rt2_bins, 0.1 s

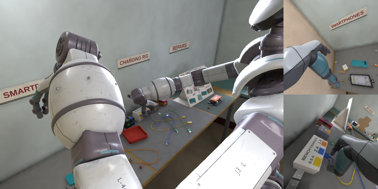R 654 -357 40, -2 -4 -100, -37 -93 4, 5, tips 24 40 134, 26 76 135, 9 54 92. L 621 414 488, 0 0 -100, -99 -17 1, 119, tips 22 14 152, 30 -130 154, 6 -130 154. Base. Camera 137 771 825, 41 -80 -44, -89 -46 0

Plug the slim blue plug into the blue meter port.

0 127 128 128 129 127 127 245 128 128 128 128 128 128 128 128 128 128 128 128 128 128 128 0 128 128 128 128 128 128 128 128 128 128 128 128
